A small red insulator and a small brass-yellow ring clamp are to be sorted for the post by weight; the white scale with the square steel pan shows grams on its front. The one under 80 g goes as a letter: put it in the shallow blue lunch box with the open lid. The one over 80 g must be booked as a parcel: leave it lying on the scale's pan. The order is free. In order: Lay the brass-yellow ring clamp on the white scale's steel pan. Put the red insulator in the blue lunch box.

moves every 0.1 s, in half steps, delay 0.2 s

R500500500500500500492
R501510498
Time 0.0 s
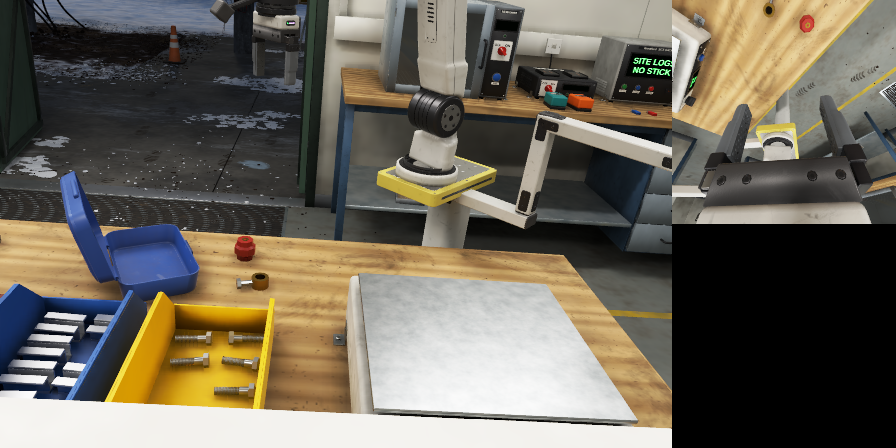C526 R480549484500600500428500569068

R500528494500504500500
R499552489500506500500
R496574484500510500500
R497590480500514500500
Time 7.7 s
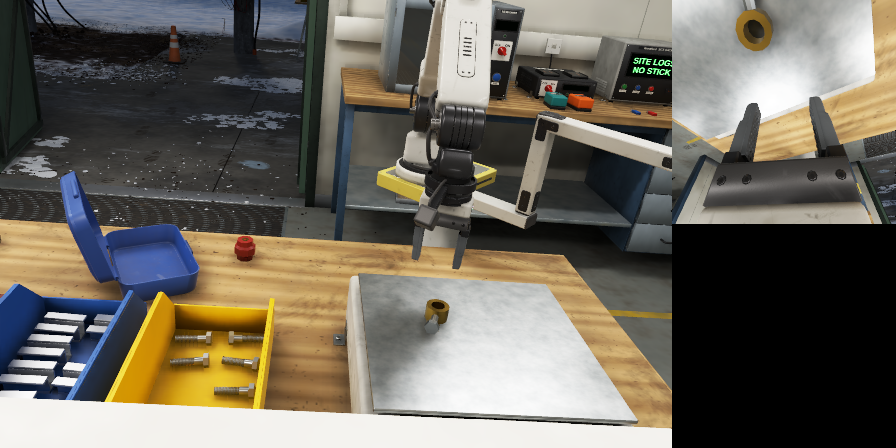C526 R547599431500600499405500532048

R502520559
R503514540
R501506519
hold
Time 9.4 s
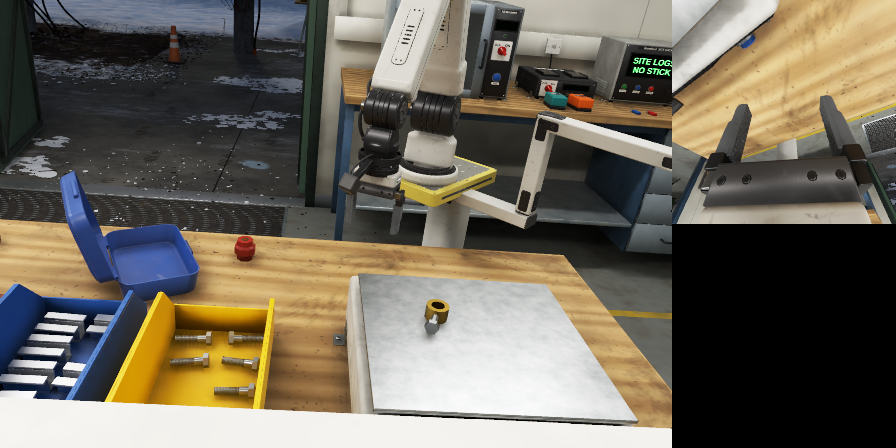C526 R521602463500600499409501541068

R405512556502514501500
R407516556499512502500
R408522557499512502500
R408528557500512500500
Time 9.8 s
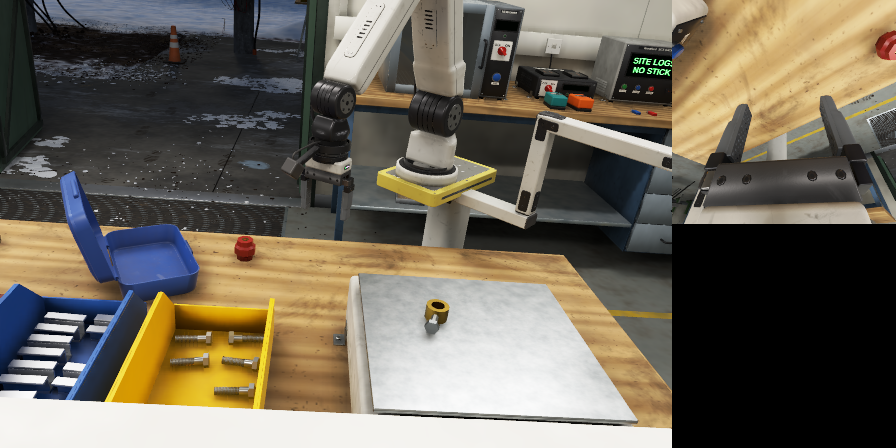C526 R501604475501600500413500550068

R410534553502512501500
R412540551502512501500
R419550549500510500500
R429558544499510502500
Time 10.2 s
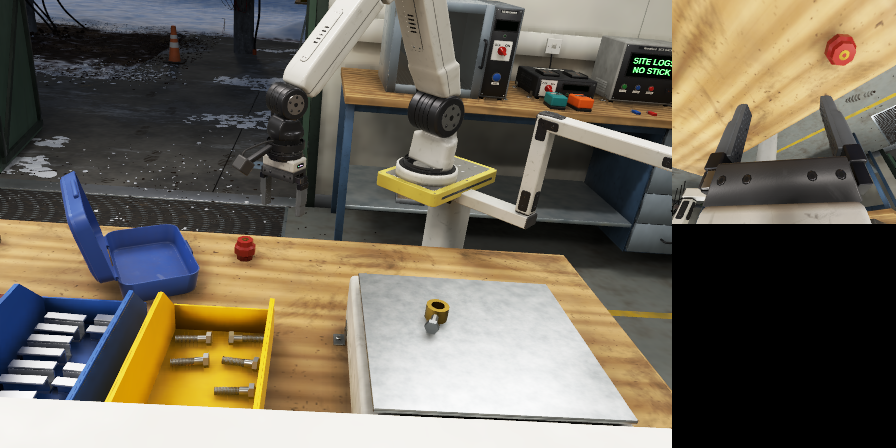C526 R482610487500600500418500557068

R447556530499508502500
R470548516
R488532507500502500500
R498514501
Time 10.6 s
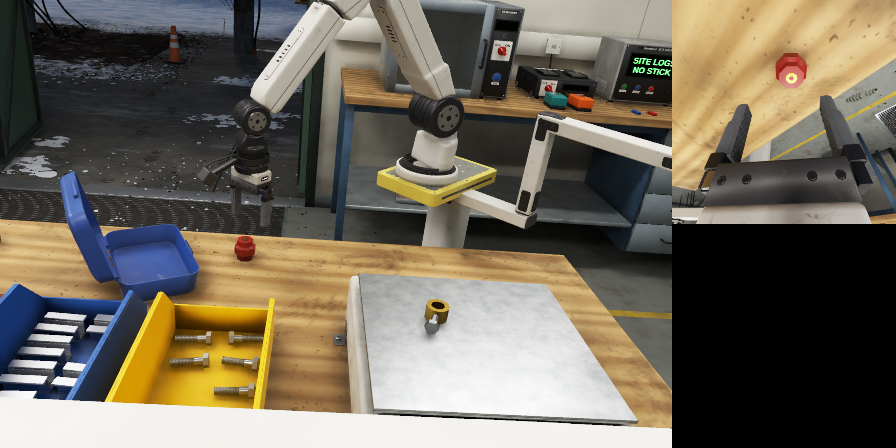C526 R469620494500600500421500562068

R500502500
hold
hold
R501520498
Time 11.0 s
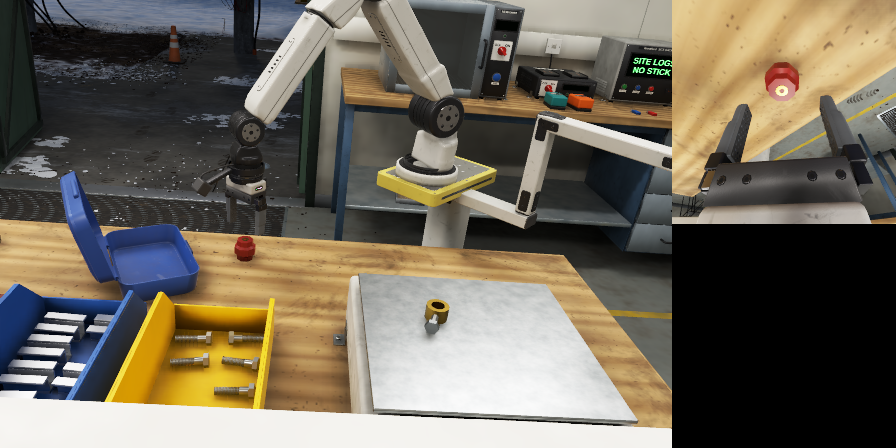C526 R468625495500600500422500562068

R501540498
R501554498
R499556496
R499548496
R501534498
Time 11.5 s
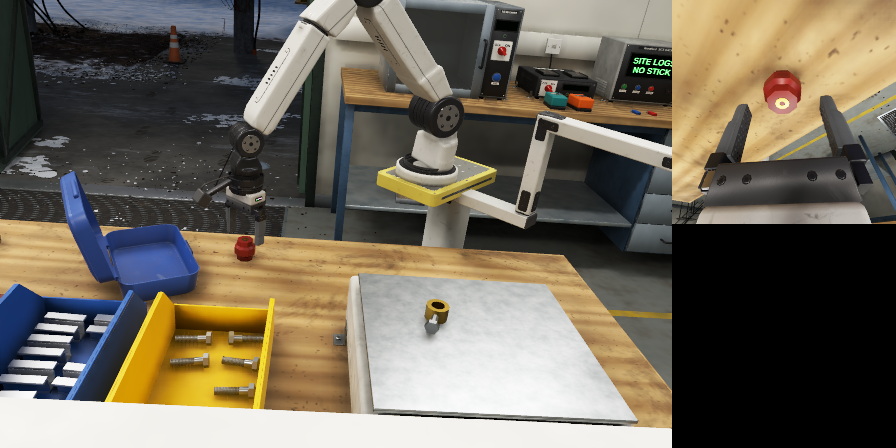C526 R468631495500600500422500562068

R500516500
hold
R500500500
hold
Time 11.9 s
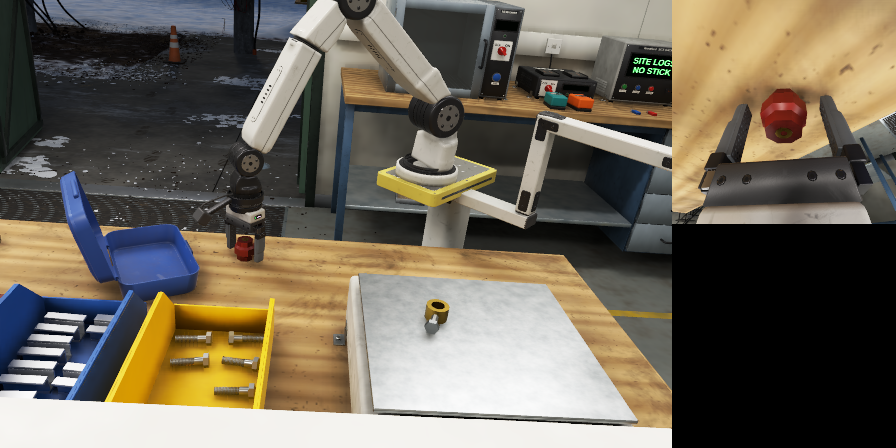C526 R468639494500600500422500562068

hold
R500500500500500500460
R500500500500500500460
R500500500500500500460
R500500500500500500460
hold
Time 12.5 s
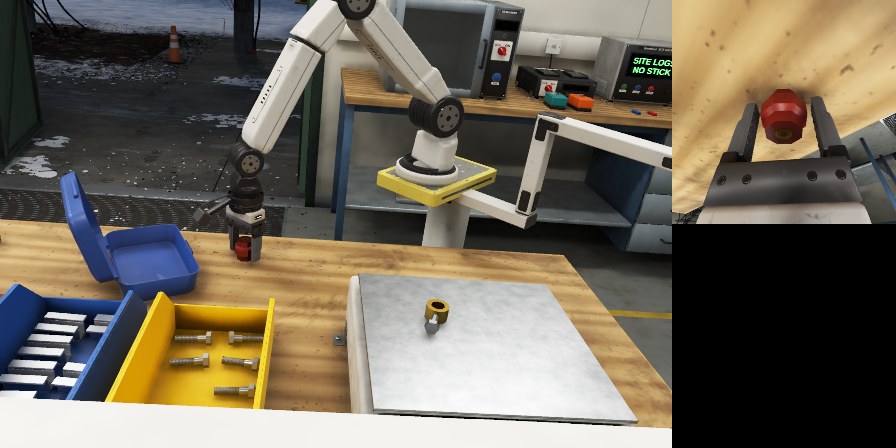C526 R468639494500600500422500562038

hold
R498490499
R498472499
R487452494
R467438486
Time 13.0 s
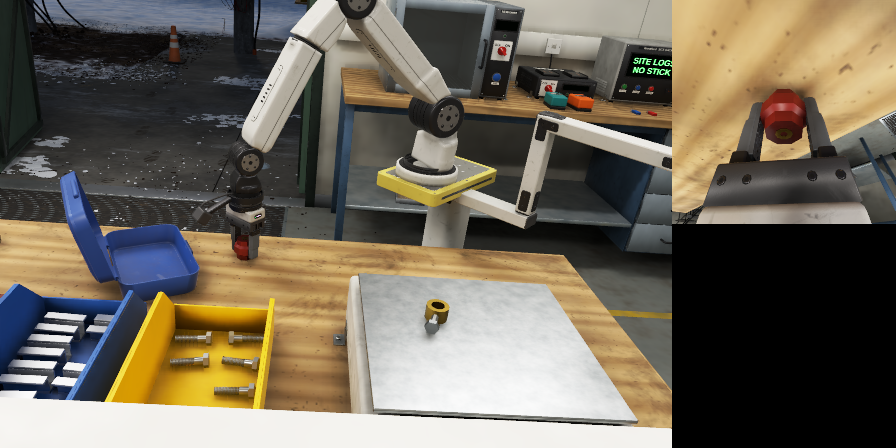C526 R468637494500600500422500562038

R443436475
R424444467
R413460462
R406474458
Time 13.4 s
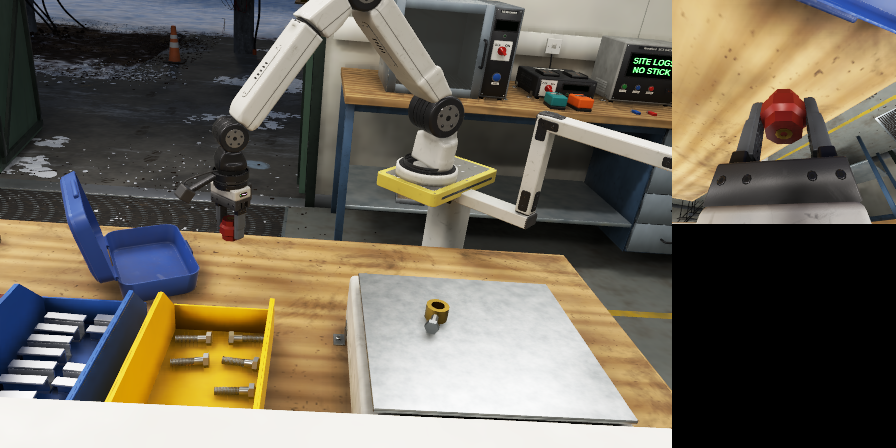C526 R457624490500600500422500562038

R404494457
R405514460
R420538468
R442560477
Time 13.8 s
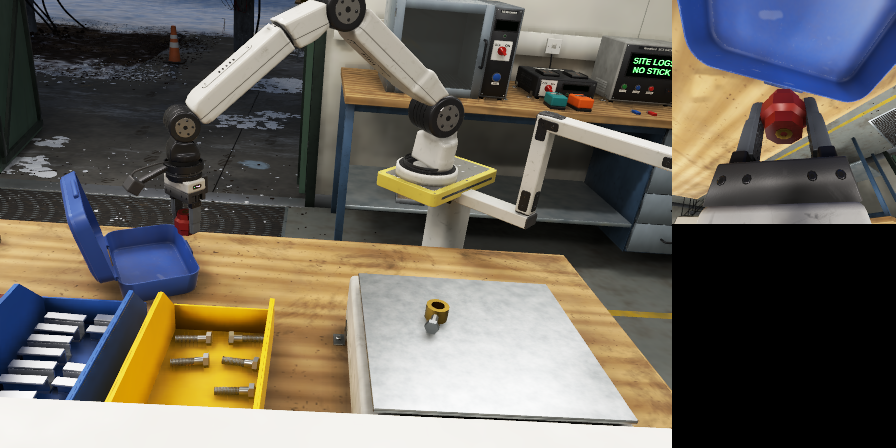C526 R437622481501600500422501562038

R467564486
R485552494
R496536499
R500526500
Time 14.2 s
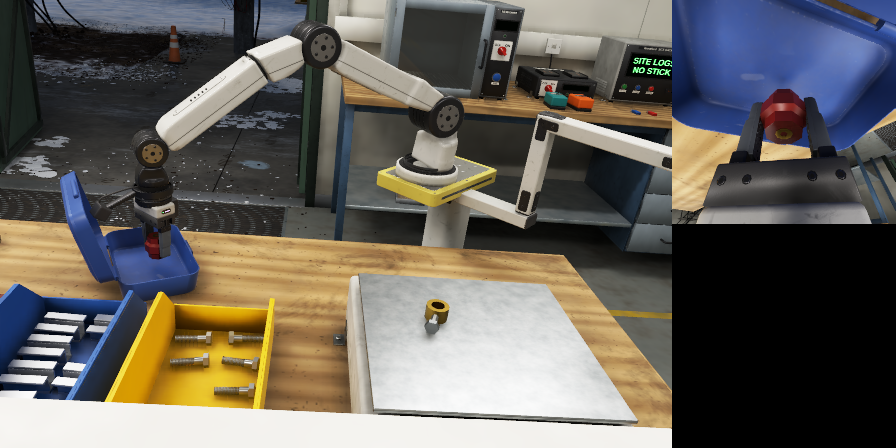C526 R429634478501600500422501562038

R500516500
hold
hold
hold
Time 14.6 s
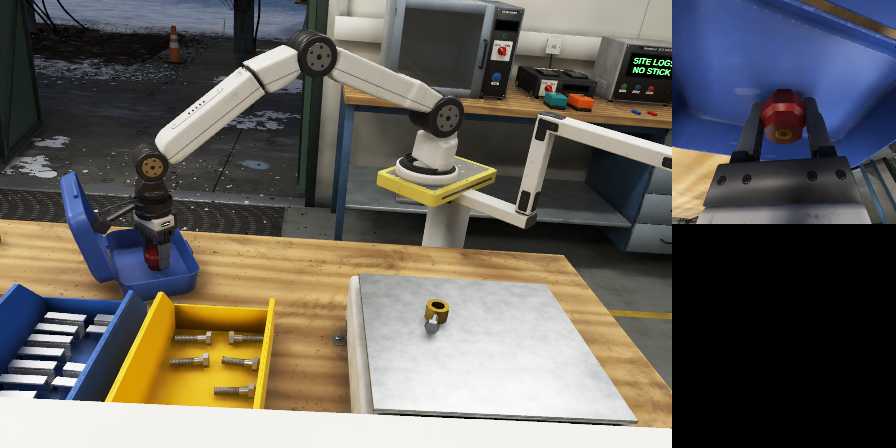C526 R429638478500600500422500562038

R500500500500500500519
hold
hold
hold
R500492500
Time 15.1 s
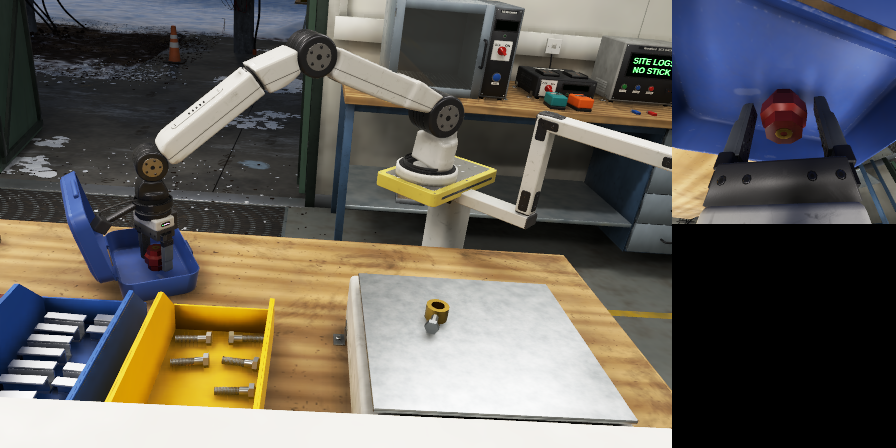C526 R429638478500600500422500562057

R500476500
R500456500500500500511
R502436501
R500420500
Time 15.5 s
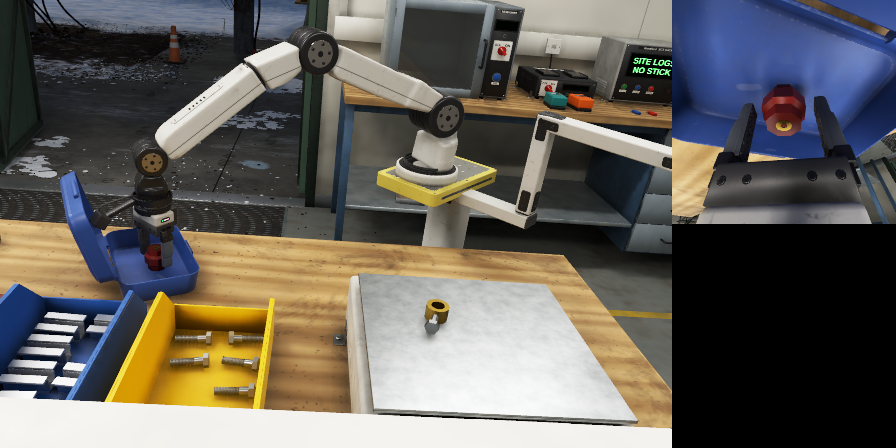C526 R429633478500600500422500562065

R500410500
R500410500
R500416500
R500432500
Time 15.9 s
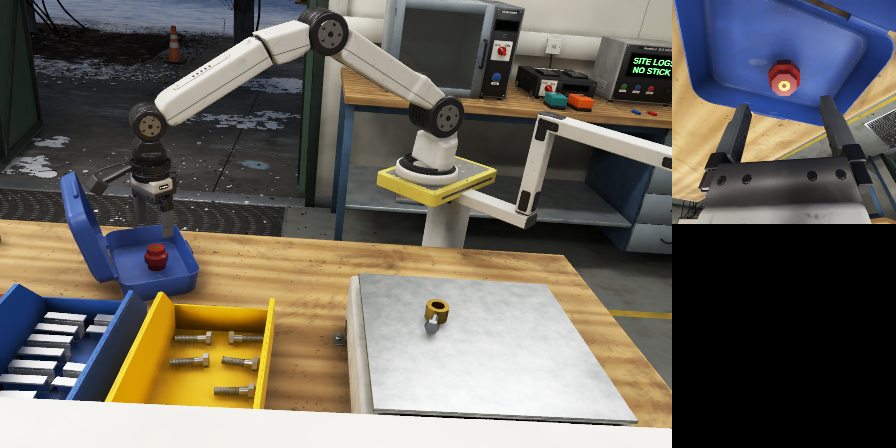C526 R429615478500600500422500562068

R500452500
R500474500
hold
R500498500
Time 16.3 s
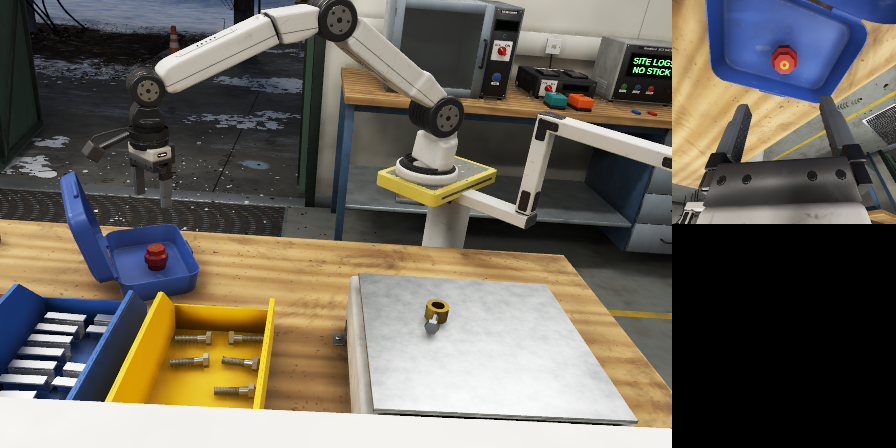C526 R429605478500600500422500562068

hold
hold
hold
hold
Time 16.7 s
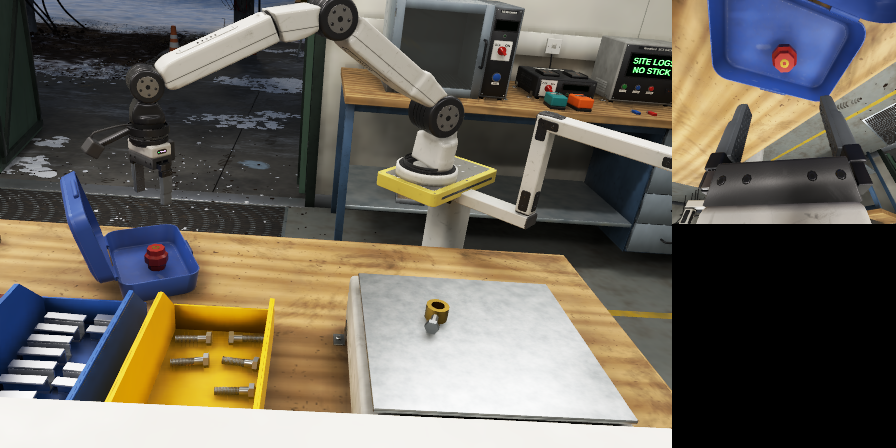C526 R429604478500600500422500562068

hold
hold
hold
hold
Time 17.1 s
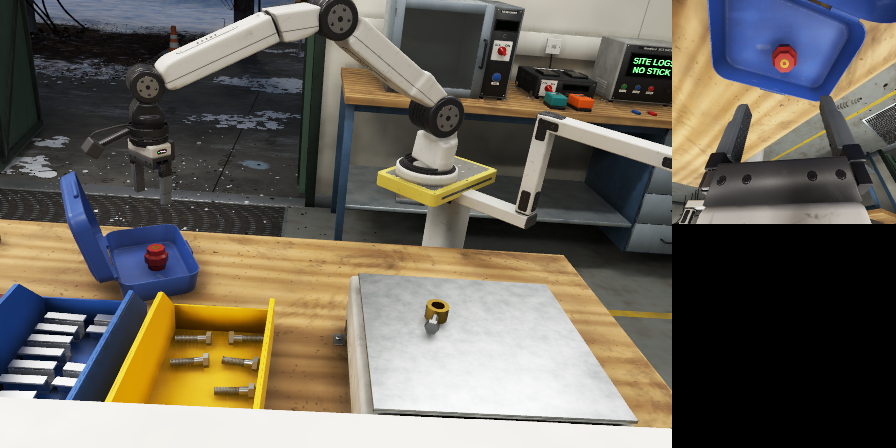C526 R429604478500600500422500562068

done
